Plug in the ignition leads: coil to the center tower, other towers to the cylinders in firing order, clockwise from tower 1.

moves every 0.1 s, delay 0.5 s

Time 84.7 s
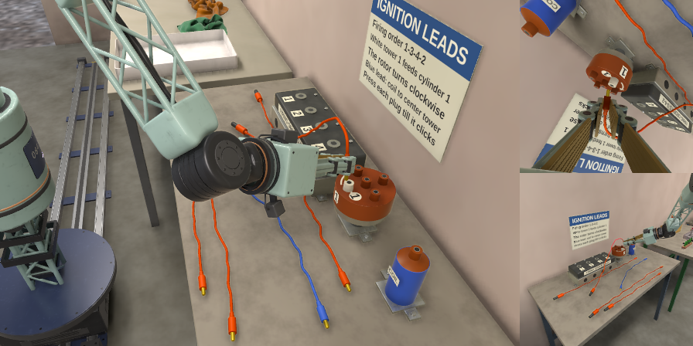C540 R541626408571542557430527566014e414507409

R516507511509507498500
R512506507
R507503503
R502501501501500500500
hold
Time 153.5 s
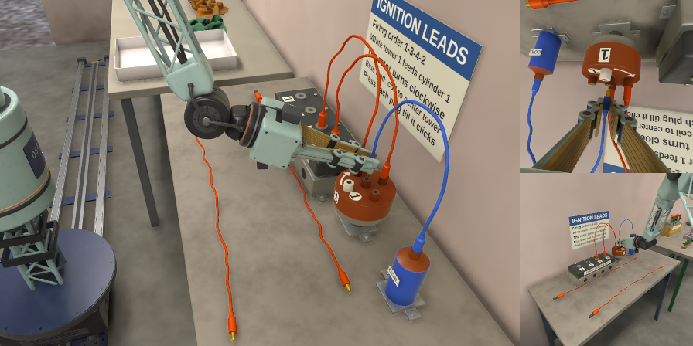C540 R555629414594534499501500600014e422497438

hold
hold
hold
R500506500
R500510500
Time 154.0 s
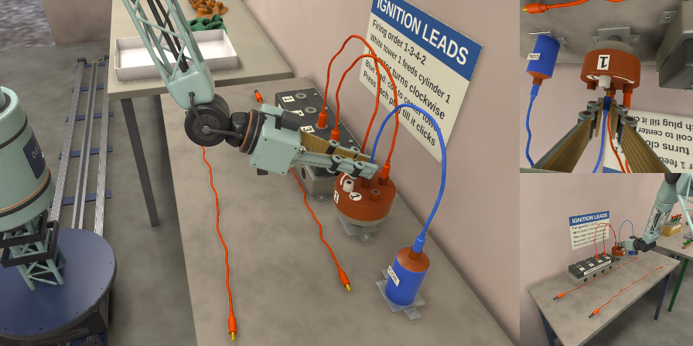C540 R555632414594533499501500600014e424500437

R500513500
R500514500
R500517500
R500520500
hold
hold
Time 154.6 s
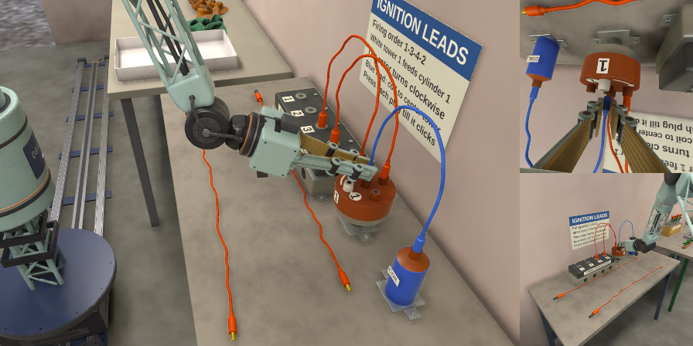C540 R555634414594533499501500600014e425501436

R501517500
hold
R501516500
R501509500
R501503500
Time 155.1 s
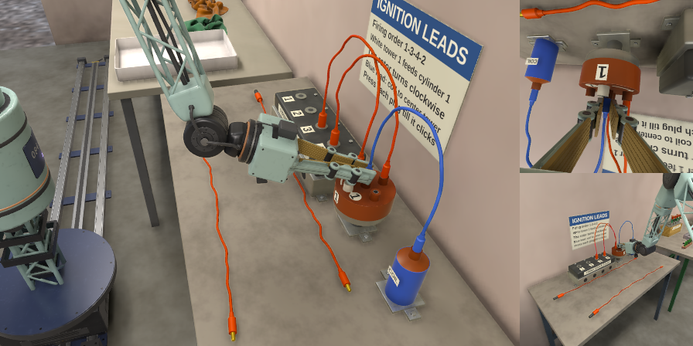C540 R554636414595530499501501600015e427505435

R501499500
R501497500
hold
R500497500
hold
hold
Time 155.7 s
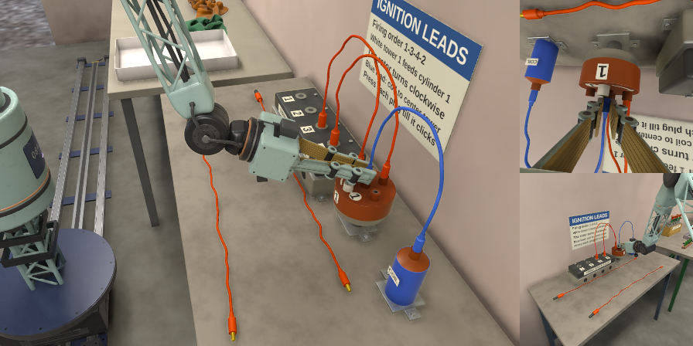C540 R555636414594533499501500600014e426503436

R500499500500500499512
R500500500
hold
R498502500
R492500501501500501500
R485497501501501502500
R472493501502503504500
R461491502505506507512
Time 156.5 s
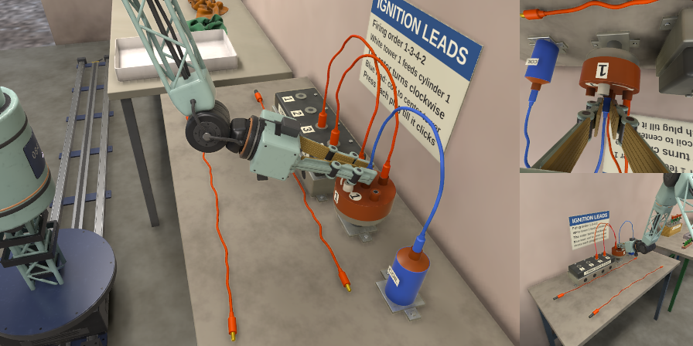C540 R555635414594533499501500600022e425502436

R452490507507509510500
R449491514509510513500
R449495522510510514500
R451497527510511514500
R454501533510510514500
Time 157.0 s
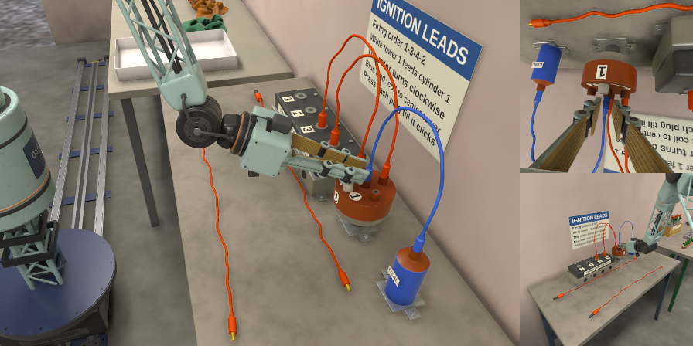C540 R548634414593536497503498600026e422498437

R457503538510509514500
R459504540510509513500
R461506542510509513500
R462507543510508513500
R463507544510508513500
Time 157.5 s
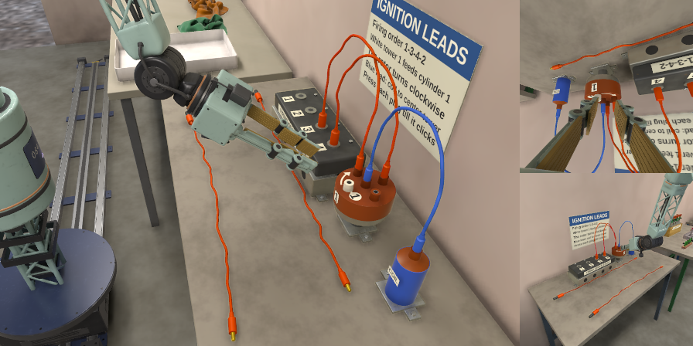C540 R522630422584554489522485596038e406477449

R464507545510507513500
R465507546511507513500
R465507546511508513500
R465507547510508513500
R466507548510507513500
